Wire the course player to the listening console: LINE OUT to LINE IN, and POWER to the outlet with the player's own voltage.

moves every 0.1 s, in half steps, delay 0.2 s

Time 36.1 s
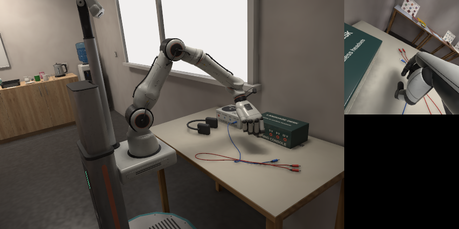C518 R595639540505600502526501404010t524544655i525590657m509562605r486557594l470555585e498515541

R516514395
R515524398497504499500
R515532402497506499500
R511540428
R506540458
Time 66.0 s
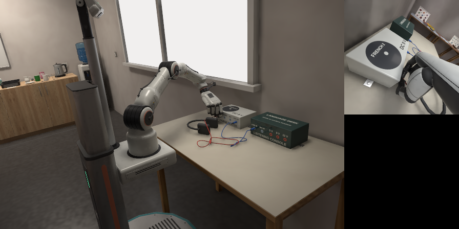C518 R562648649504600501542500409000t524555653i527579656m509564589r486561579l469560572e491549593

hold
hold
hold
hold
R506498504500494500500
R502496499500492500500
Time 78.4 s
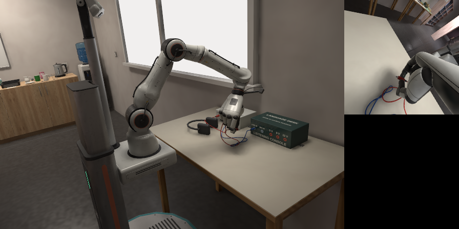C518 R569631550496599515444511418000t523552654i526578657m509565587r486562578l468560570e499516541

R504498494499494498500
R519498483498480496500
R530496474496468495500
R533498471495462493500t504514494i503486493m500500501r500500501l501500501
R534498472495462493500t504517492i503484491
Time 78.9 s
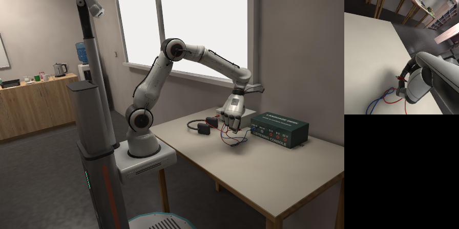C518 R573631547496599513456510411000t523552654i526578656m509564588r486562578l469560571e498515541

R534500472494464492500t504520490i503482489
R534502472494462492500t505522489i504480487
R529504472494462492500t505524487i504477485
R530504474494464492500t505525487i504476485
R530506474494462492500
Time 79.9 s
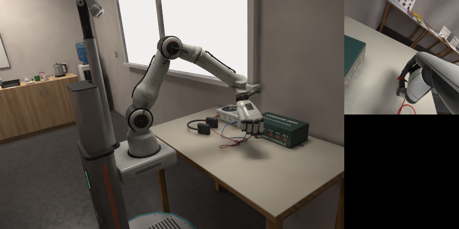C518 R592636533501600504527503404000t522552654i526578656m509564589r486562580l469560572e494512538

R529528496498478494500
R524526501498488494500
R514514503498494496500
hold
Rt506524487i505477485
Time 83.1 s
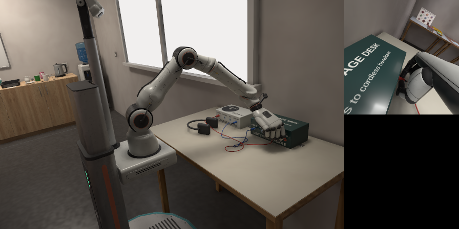C518 R621649545514599508547501412000t523551654i526578657m509565588r485562578l468560571e511526543

R506496504500504500500
R510496509498506501500t504513494i503487493m500500501
R514498512499508503500t505516493i503485491l501499501
R517496514499508503500t506518491i504482489
R514496513499508503500t506520490i504480488
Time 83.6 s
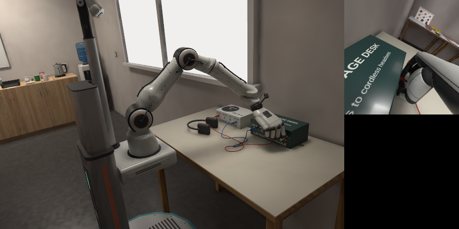C518 R623649546514599507543500410000t522552654i526578657m509565589r485562579l468560572e513528544

R516494517500506500500t507523488i505479486
R515494515t508524488i505477485
hold
hold
hold
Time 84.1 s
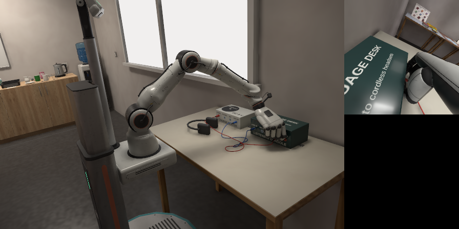C518 R624650547513599506538501407000t517555652i526578657m509565589r485562579l469559572e515531546

hold
R508494509501498493500
R508496509504500489500
R507492510502506495500
R507490512496512506500
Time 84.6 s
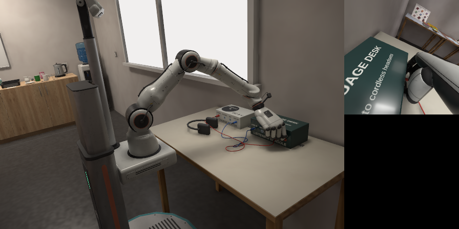C518 R624650547518598509537501407000t516555652i526578656m509565589r485562579l469559572e514530545

R510490513491504515500
R512490512490492517500
R512490508495484509500
R510492509500482496500
R506492508503492492500
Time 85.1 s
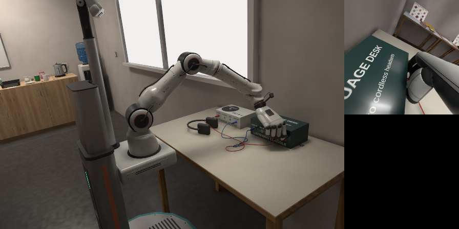C518 R624650547509600504538500407000t515556652i526578657m509565589r485562579l469559572e516533547

R507492510502504495500
R507494510501506497500
hold
hold
hold
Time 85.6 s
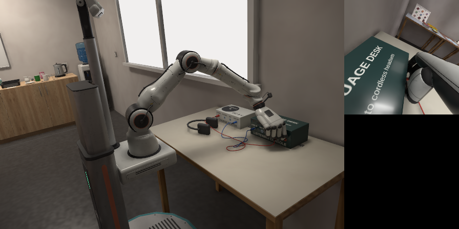C518 R625650548513599506538501408000t515556651i526578656m509565589r485562579l469559572e515531546

hold
R504494505498496501500
R501494502499494498500
R497496499499492498500
R495496498500494500500
R497498497500496500500
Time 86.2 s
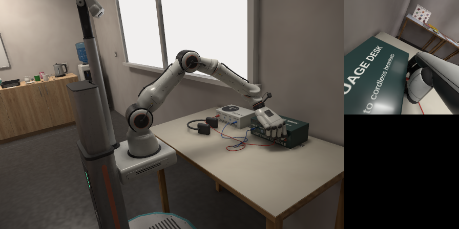C518 R625649548514599507542500409000t515556651i527578656m509565589r485562579l469559572e514530545

Rt511519491i504478486
Rt510515494i503482489m500500499r500500499l500501499
Rt509511496i502486492m500501497r500501497l500501498
Rt509508498i501489494m500500498r500501498l500501499
Rm500499500r499500500
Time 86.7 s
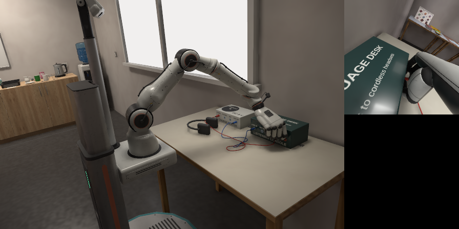C518 R624649547514599507543500410000t517555652i527578657m509565587r486562578l468560571e513529545

Rt507510497m500499502r500499501l501499501
R498498501t503506498i501493497m500500501l501500501
R497498499t500501499i500499500m500501499r500501499l500500499
Rt499500499i499501500
Rt500499499i500501499
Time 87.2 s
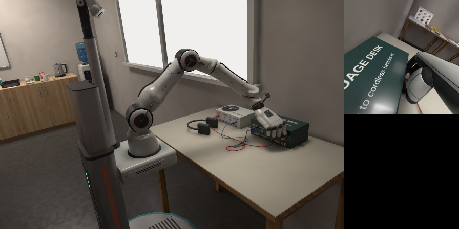C518 R624649547514599507543500410000t518552653i526578658m509565588r486562578l468560571e513529545

Ri500502499
Rt501498500i500502500
R497498499499500503500t503492502i499509500m500498507r500499502l501499504
R497496497498500505500t505492501i499508499m500496510r500496508l502496506
R494494496495498509500t504496501i499505499m500499508r500496511l502496510
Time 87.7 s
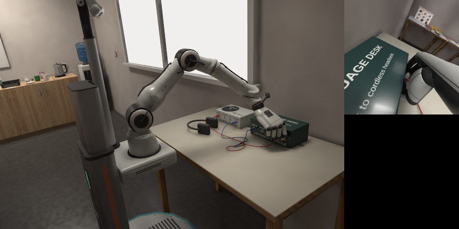C518 R624649547513599507543500410004t519548653i525584657m509564588r486562578l468560571e513529545

R491494495492498512500t503501501m500500509r500498506l501498505
R491494493494498511500i500499500m500500509r500500503l501500503
R491494493496500506500r500500503l501500502
R493496494499500503500t501500500
R495498498r500500503l501500502
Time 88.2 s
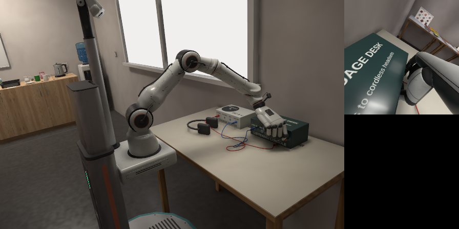C518 R622649546505600503544500410009t523545655i525588656m509562603r486558588l469556579e514531545

Rm500500501r500500503l500500503
hold
Rr500499502l500500502
Rt500505500i500495500l501500501
hold
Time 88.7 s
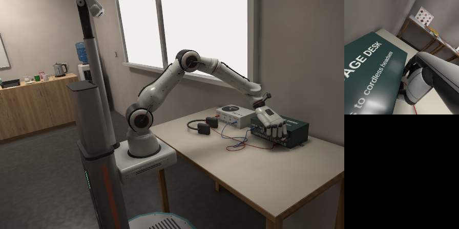C518 R621648545504600502544500410008t524545655i525588656m509561605r486558593l469556584e514530545

Ri500495500
Rt500503500i500495500
Ri500495500
Rt500503500i501495500
Rt500504500i501495500
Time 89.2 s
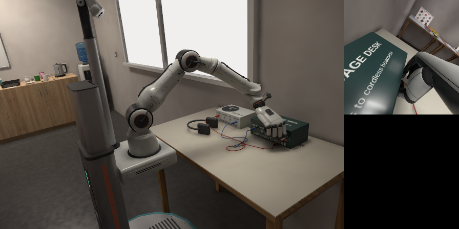C518 R621648545504600502544500410000t524552655i526580657m509561605r486557594l470556584e514530545

Rt500504500i501495500
Rt500504500i500496500
Rt500504500
Rt500502499i500498499
Rt501509495i502490494m500500498r500500498l500500498
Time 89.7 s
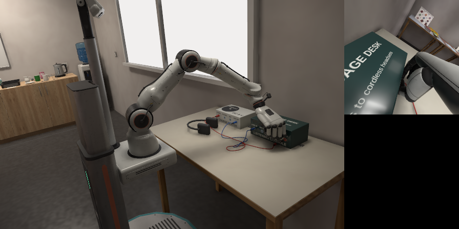C518 R621648545504600502544500410000t524557655i526575658m509562605r486557594l470556584e514530545

Rt501507496i501492496m500499495r500500496l501501496
Rt501502499i501497499r500500496
Rt500501499i500499499m500500495r500500496l501501496
Rt500500499m500500495r500500496l500500497
Rm500501497r500501496l500501497
Rm499501498
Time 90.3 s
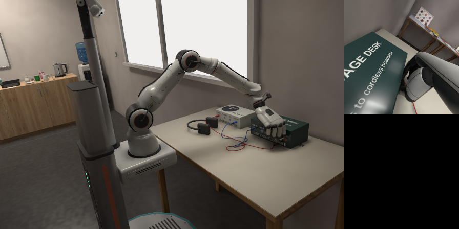C518 R621648545504600502544500410000t524556654i527574656m510561597r486557587l470557578e514530545

hold
Rr500501500l500500501
Rm500500501
R494498496t500501500i501500500r500500501
R483498490t501496500i500506500m500500503r500500503l501499502
R471498482t500489501i498513500m500500503r500499506l501498504
R459498474t500488500i498515500m500500503r500499507l501498505
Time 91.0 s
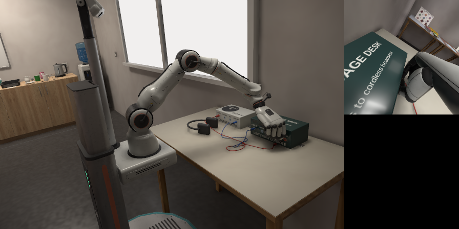C518 R620649545504600502544500410000t524556654i527575657m509562597r486558586l469557578e513529545

R450498469t500492500i498510500m500500503r500499504
R447498468m500500503r499500502l500500502
R453498472m500500503l500500502
R463498479m500500503r500500501l500500501
R474500485m500500503
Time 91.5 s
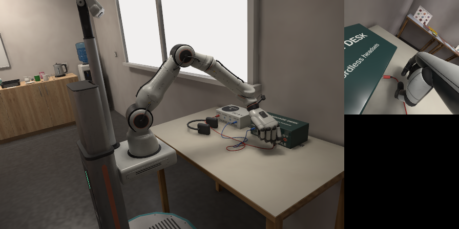C518 R608648537505600503545500411012t524543654i525591656m509562602r486557593l470555584e506521541

hold
R497498497
R497498499
hold
hold
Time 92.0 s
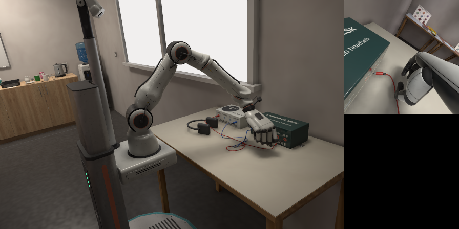C518 R605648535504600502544500410012t524543654i525591656m509562605r486557594l470555585e504519540

R509500505
R520500511500498500500
R533502516500496500500
R539504520500496500500
R542510521500494500500
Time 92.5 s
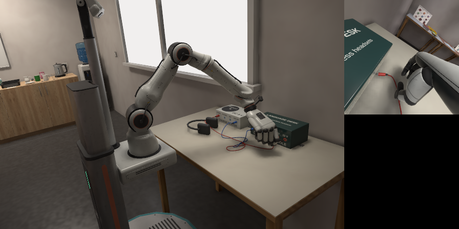C518 R609649537504600502546500411012t524543654i525591656m509562605r486557594l470555585e507522541

R540514522499492498500
R535522520499490498500
R527528517501490497500
R515530509501492497500
R505526502
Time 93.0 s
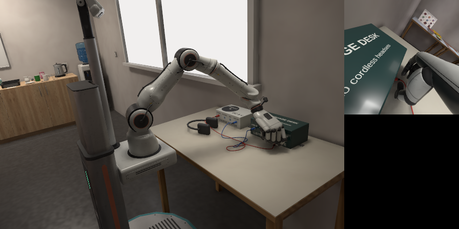C518 R619654543503600502552500415012t524543654i525591656m509562605r486557594l470555585e514530544

R500514500t500501500
hold
Ri500501500
Rt500504499i500497499m500500498r500500498l501501498
Rt500508497i501493497m500499495r500500496l501501496
R497500499t502516493i503484493r500500496
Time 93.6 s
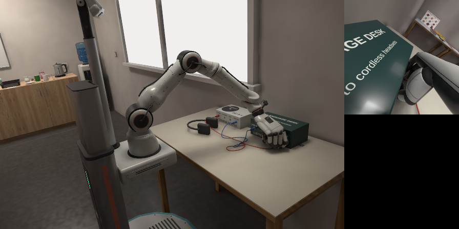C518 R620658543504600502553500415011t525544654i525591656m509562605r486557594l470555584e515531544

R497502499t503522489i504478489m500500495r500500496l501500496
Rt502518492i503483492m500500495r500500496l501501497
Rt502517492i503484493m500500496r500500496l501501497
Rt502518492i503483493m500500496r500501496l500501497
Rt503519491i504481491m500500496r500501496l500501497
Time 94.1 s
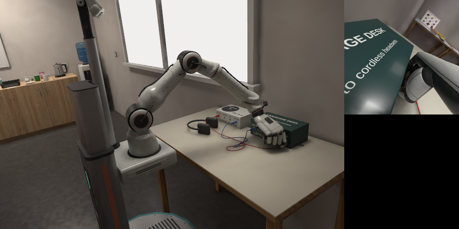C518 R620659543504600502553500415000t525555651i526581652m509561596r486557587l470557578e516532544

Rt503520490i504480490m500501496r499501496l500501497
hold
Ri504480489m500502498r499501497l500501498
hold
Rm500502498r500502498
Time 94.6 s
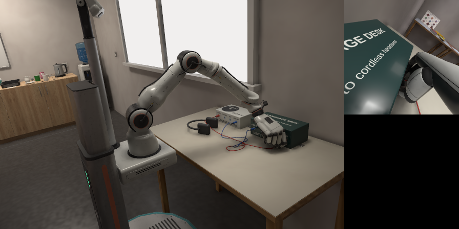C518 R620658543505600502553500415000t525555652i526581654m509563590r486559581l469559573e515531544

hold
R497498499
R486486493501504502500
R471472484501508502500
R454458474500510500500
R443452468500512500500
R437452464500510500500
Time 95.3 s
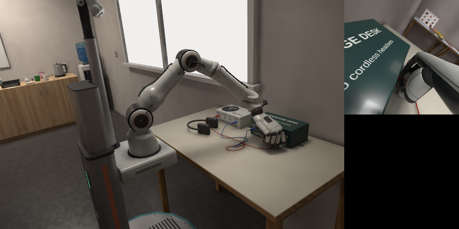C518 R616655541504600503550500414000t525555653i527580654m509564589r486560580l469559573e511526543

R434456463498508501500
R444466470
R457476477
R477486486
hold
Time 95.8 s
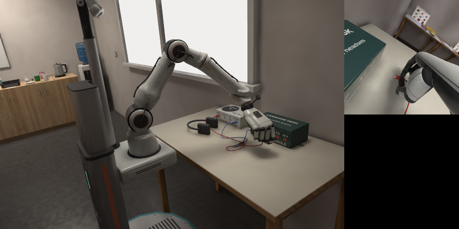C518 R599644532505600502544499410000t525555653i527580654m509564589r486560580l469559573e498515538

hold
hold
R506508504
R515518509501502502500
R522528515500504500500
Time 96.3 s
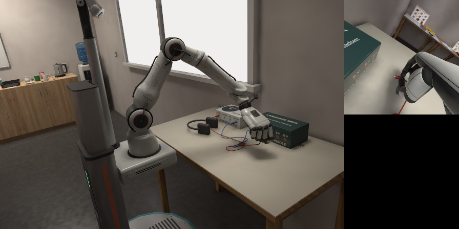C518 R599643532504600502544500410000t525555653i527580654m509564589r486560580l469559573e499515538

R525536518500506500500
R523542514500506500500
R518544512501508497500
R509540507501506497500
R503528503
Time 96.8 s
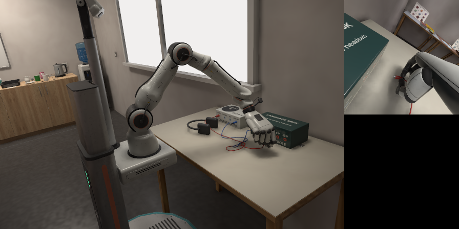C518 R605653535503600502540500408000t525555653i527580654m509564589r486560580l469559573e509524542

R500514500
hold
hold
hold
Rt502516492i503484492r500501499
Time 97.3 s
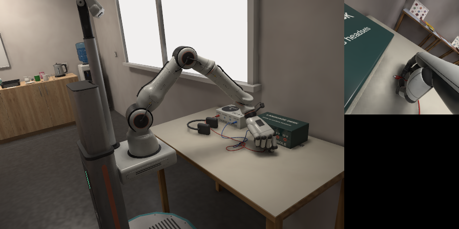C518 R606658536504600502538500407000t525555652i527580654m509564589r486560580l469559573e511526543

R497498499t501506498i501494498
Rt500499500i499500500r500499500
Ri498501499r500499500
Rt500498499i499501499
R500498500t500498499i499502499
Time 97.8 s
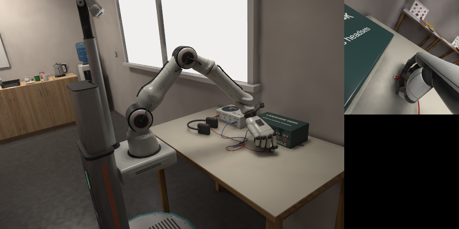C518 R606658536504600502538500408000t525553653i527582655m509564589r486559580l469559573e511526543

R503498501500488500500t500493501i499506500m500499503r500500502l500499502
R505498502500476500500t499492502i498507501m500499508r500497504l500498505
R507498501500472500500i499504502m500499508r500498508
R507500501500474500500m500500509l501498508
R503502501501484497500t500498501m499499508r500500504
